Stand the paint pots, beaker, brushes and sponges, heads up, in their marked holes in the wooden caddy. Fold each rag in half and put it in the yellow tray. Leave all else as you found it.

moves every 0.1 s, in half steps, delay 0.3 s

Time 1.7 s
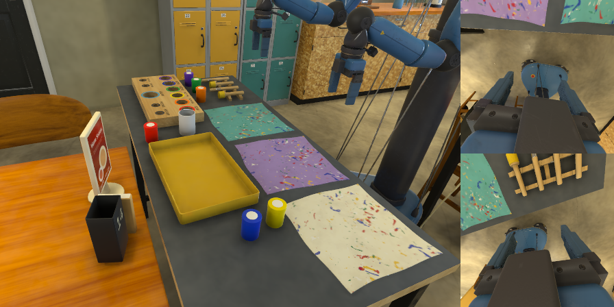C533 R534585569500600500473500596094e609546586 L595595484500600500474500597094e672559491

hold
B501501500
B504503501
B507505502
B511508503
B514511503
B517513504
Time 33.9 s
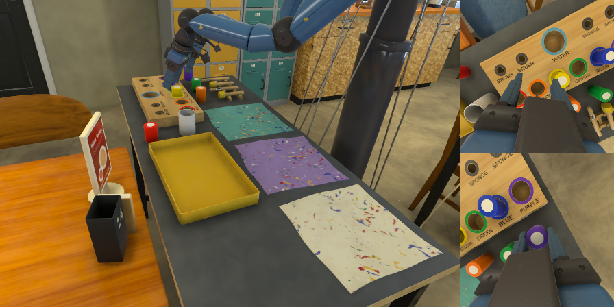C533 R458610584466594498495500600041e554568564 L450602511467594509523499597060e544547478

R414498478 L485502396500484500500
R429504480 L487502395500484500500
R453510485501502502500 L489500398498484501500
R478516494 L490502405498486501500
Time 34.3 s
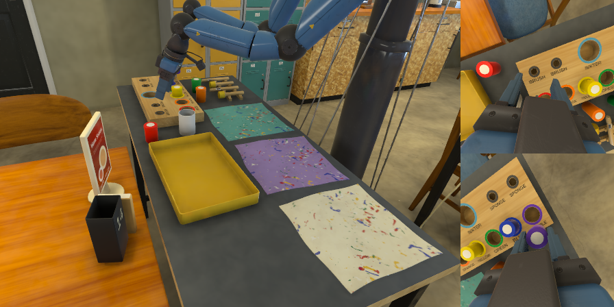C533 R442604580467594498495500600041e541564565 L448603488466594504511500599060e545551468

R495516498 L490506418500488500500
R500510500 L492516438500490500500
L495528459
L498538480500496500500
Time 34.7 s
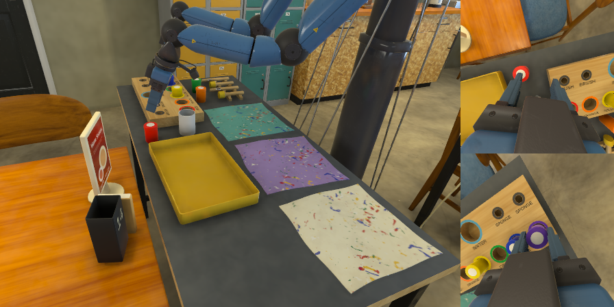C533 R433607577466594499496500600041e531560565 L445604466466594500500500600060e545551460

L501542493
L501542497
L502540499
L502532499
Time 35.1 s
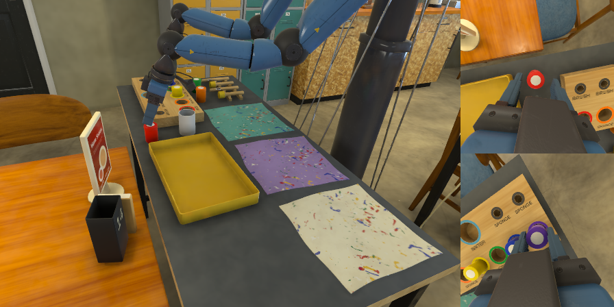C533 R433608577466594499496500600041e531560565 L444611459466594499496500600060e544551456

L503522501
L501510502
hold
L500498500
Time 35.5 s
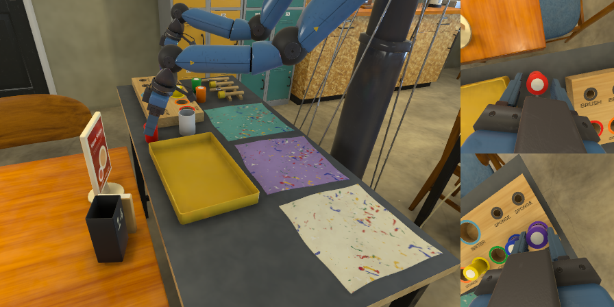C533 R433608577466594499496500600041e531560565 L444619458466594499496500600060e543550456

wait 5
R502500499
R503506501
R503510501497500499500
R500510500
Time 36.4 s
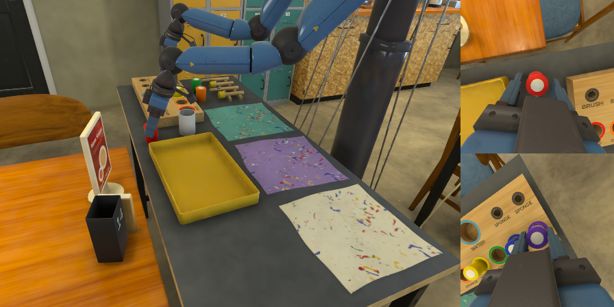C533 R433608577466594499496500600041e531560565 L444620458466594499496500600060e542550456

R500508500500500500500
R500510500
R502510499
R502510499
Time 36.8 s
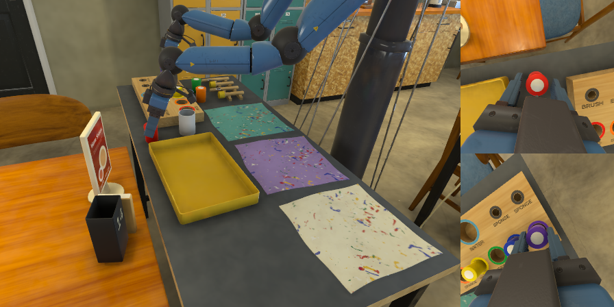C533 R433610577467594498496501600041e531560566 L444620458466594499496500600060e542550456

R501510502
R501510502
R500508500
R500510500
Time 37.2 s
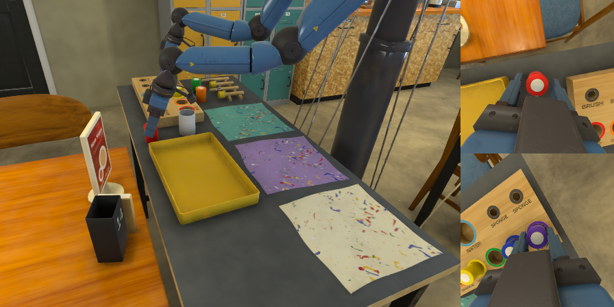C533 R433612577467594498496501600041e532560566 L444620458466594499496500600060e542550456

R500510500
R500508500
R502504499
hold
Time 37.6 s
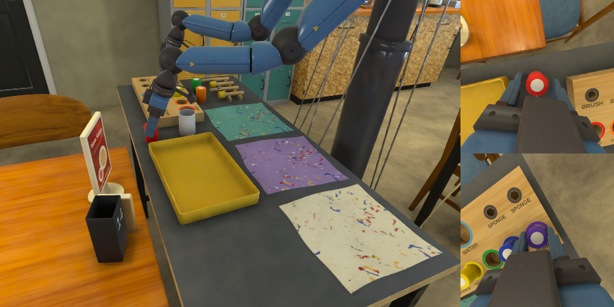C533 R433615578467594498496501600041e532560566 L444620458466594499496500600060e542550456

hold
L499500503499500498494
hold
hold
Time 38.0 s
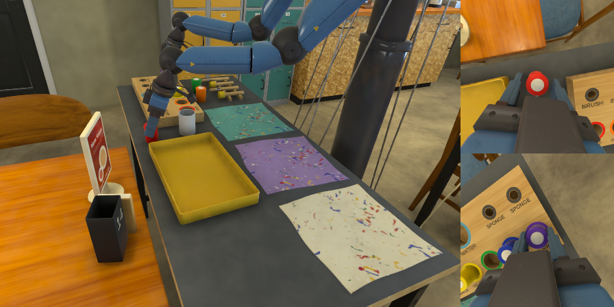C533 R433615577466594498496500600041e532560565 L444619458466594499496500600060e542550456

hold
L499498498499500503494
hold
L500500500500500500494
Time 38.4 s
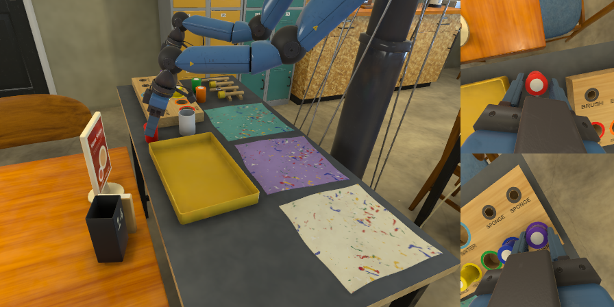C533 R433615577466594498496500600041e532560565 L444620459467594498496500600054e542549457

hold
L500502500500500500494
hold
L500500500500500500494
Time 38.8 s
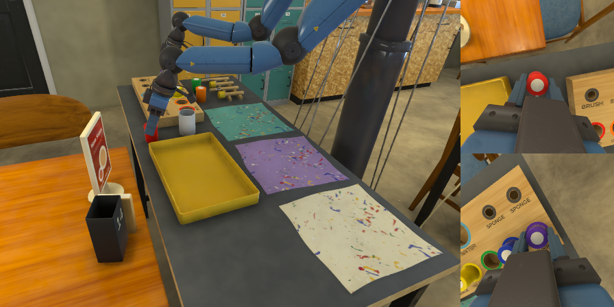C533 R433615577466594498496500600041e532560565 L444619458466594498496500600042e542550457

hold
hold
R500500500500500500500
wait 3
R500500500500500500514
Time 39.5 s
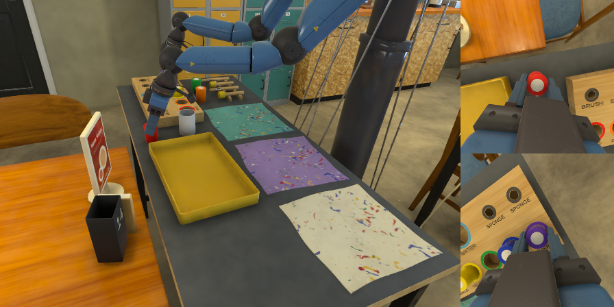C533 R433615577466594498496500600041e532560565 L444619458466594498496500600041e542550457

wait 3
R500496500 L500498500
R500488500 L501488502
R502476499499500498500 L501474502
R503454501 L500454500
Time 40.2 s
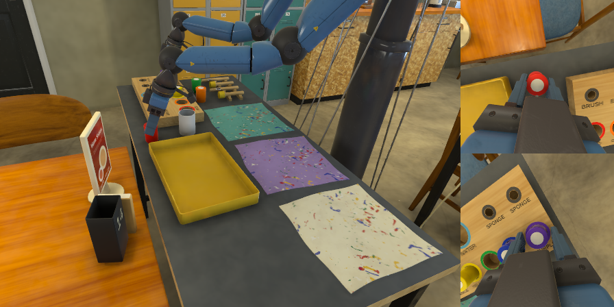C533 R433616577466594498496500600055e532560565 L444619458466594498496500600041e542550457

R514442497500498500505 L500436500
R544454484500496500500 L502420503
R575476474500494500500 L509420516
R590492468500494500500 L525442544500502500500
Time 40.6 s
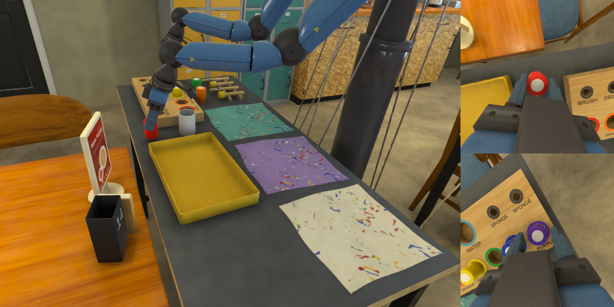C533 R433610577467594498496501600055e532560566 L444614459466594498496500600041e543551457

R594500467500494500500 L539470570499504498500
R592504468500494500500 L545490580499506498500
R584508471500494500500 L547498584500506500500
R567516476500494500500 L548504585500506500500
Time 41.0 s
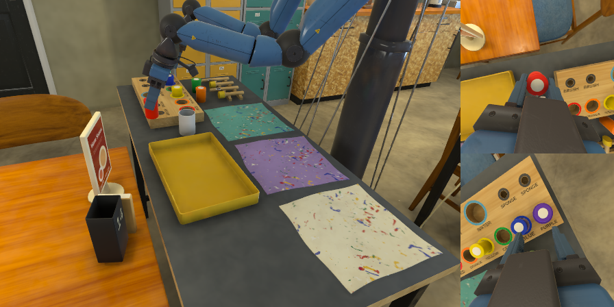C533 R447603572466594497492500600060e544565563 L446598463465594499496500600041e546552458

R546524483 L546504582500506500500
R525534491499498498500 L543502579
R510542497 L539504572502504499500
R503544501 L532514556500504500500
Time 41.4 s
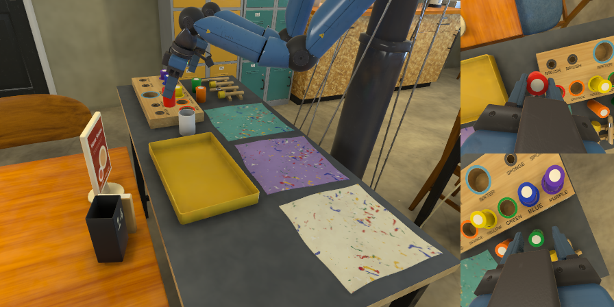C533 R465605566466594496488500599060e562569560 L457597482466594499501501600041e553557465

R500542500 L521526537
R500532500 L511532519
R502522499 L505536509502502499500
R502512499 L503532501
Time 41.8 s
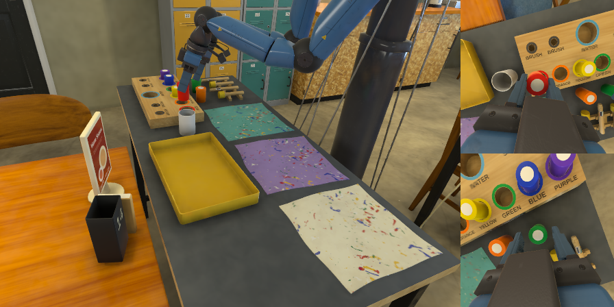C533 R468613565466594495487500599060e567570559 L465599497466594500504501600041e559559469

L502522499
hold
hold
hold
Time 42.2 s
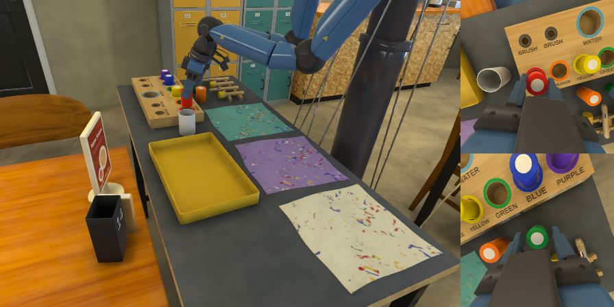C533 R468619565466594495487500599060e567570559 L467607500466594501504500600041e560560470

L500500500
L500504500
L500508500
L500508500
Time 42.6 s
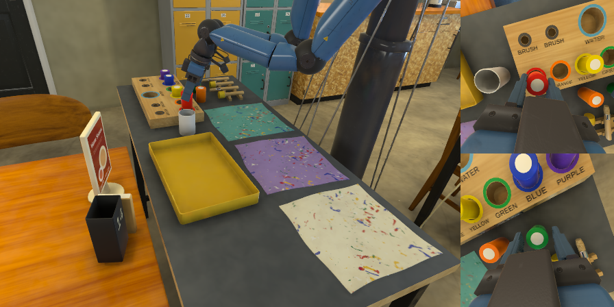C533 R468619565466594495487501599060e567570559 L467608500466594501504500600041e561560470

L502508499
L502510499
L500510500
L500510500
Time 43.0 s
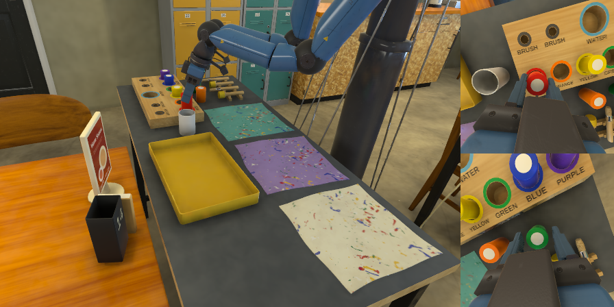C533 R468619565466594495487500599060e567570559 L467610500466594501504500600041e561560470

L500510500
L500510500
L500510500
L500510500
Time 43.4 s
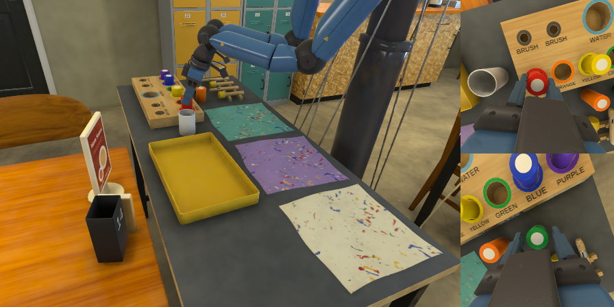C533 R468619565466594495487500599060e567570559 L467612500466594501504500600041e561560470

L500510500
L502510499
L502510499
hold
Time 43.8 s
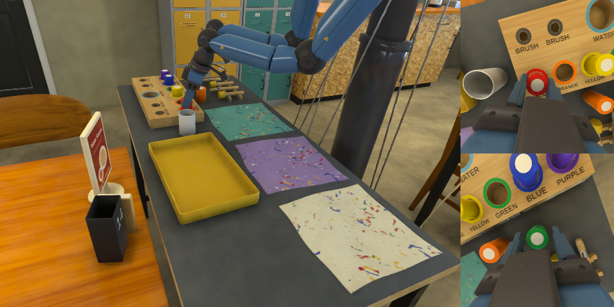C533 R468619565466594495487500599060e567570559 L467615500466594501504500600041e561560470

L500500500500500500500
hold
hold
hold
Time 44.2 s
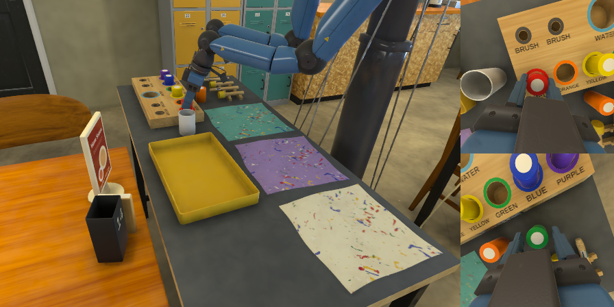C533 R468619565466594495487500599060e567570559 L467616500465594501504500600041e561560469

hold
hold
R500500500500500500494
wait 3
R500498500500500500494
R500498500500500500494
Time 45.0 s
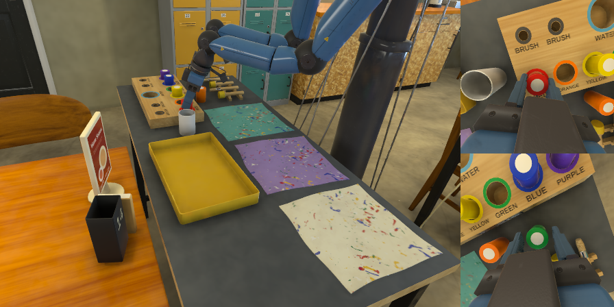C533 R468619565466594495487500599060e567570559 L467616500466594501504500600041e561560469

R500500500500500500494
R500500500500500500494
R500500500500500500494
R500500500500500500494
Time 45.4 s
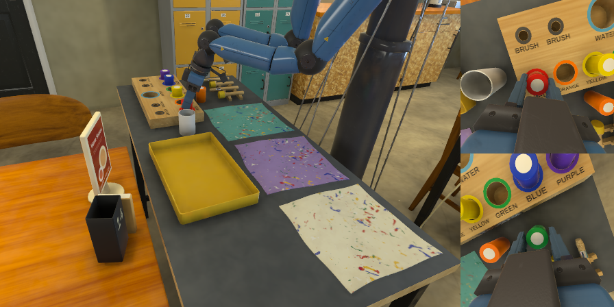C533 R468619565466594495487500599048e567570559 L467616500466594501504500600041e561560470

hold
R500500500500500500494
hold
hold
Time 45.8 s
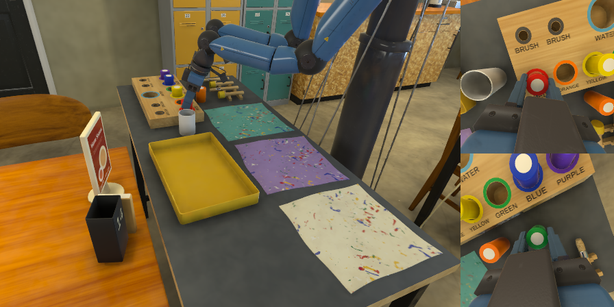C533 R468619565466594495487500599041e567570559 L467616500466594501504500600041e561560469

L501500502498500501514
hold
L500500500
hold
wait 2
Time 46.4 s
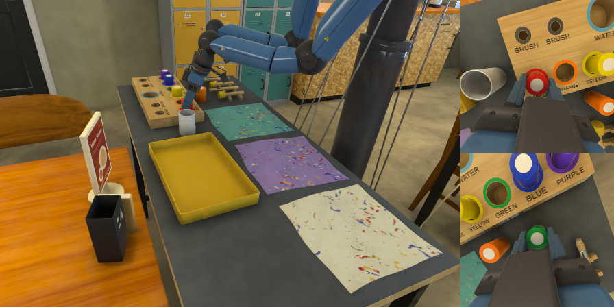C533 R468619565466594495487501599041e567570559 L467616500465594501504501600051e561560470

R500496500 L500496500
R500488500 L500486500
R500476500 L502474499
R500458500 L502454499
R500440500 L507440496500502500505
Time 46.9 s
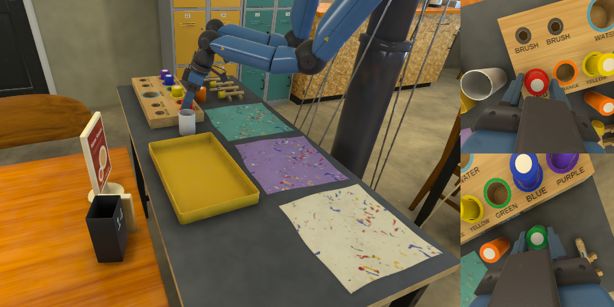C533 R468618565467594495487501599041e567570559 L467615500465594501504501600055e561560470

R495426496 L527444482498514497500
R485424486500498500500 L550458467496524493500
R461448464500492500500 L565478456495530491500
R440478447500490500500 L569494452494532490500
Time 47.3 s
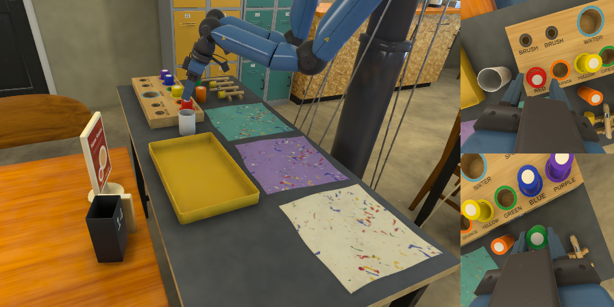C533 R468608565466594495487500599041e566570559 L468605499465594501507501600055e562560469

R430494441500490500500 L571500451492532491500
R433500442500488500500 L571502451492534491500
R445506451498490501500 L572502452493534488500
R460512465498494501500 L574500451493534488500
